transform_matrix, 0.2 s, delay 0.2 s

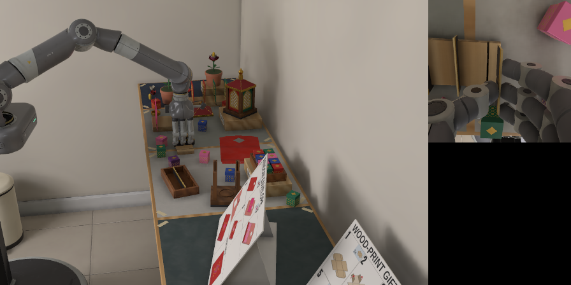R 705 247 72, 0 -4 -100, 16 -99 4, 0, tips 0 -12 175, 30 9 177, 0 9 177, -30 9 177. Base. Camera 775 -1816 1087, 3 89 -45, 100 -3 0
matrix: 0.987 0.160 0.001 0.705 0.160 -0.986 -0.042 0.247 -0.006 0.041 -0.999 0.072; gripper: 0.000; thumb: 0.000 -0.012 0.175; index: 0.030 0.009 0.177; middle: 0.000 0.009 0.177; ring: -0.030 0.009 0.177
base: 0.000 0.000 0.000

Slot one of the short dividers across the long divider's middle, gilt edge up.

matrix: 0.976 0.216 -0.019 0.700 0.213 -0.973 -0.084 0.160 -0.037 0.077 -0.996 0.092; thumb: 0.000 -0.003 0.170; index: 0.030 0.004 0.175; middle: 0.000 0.005 0.176; ring: -0.030 0.005 0.175
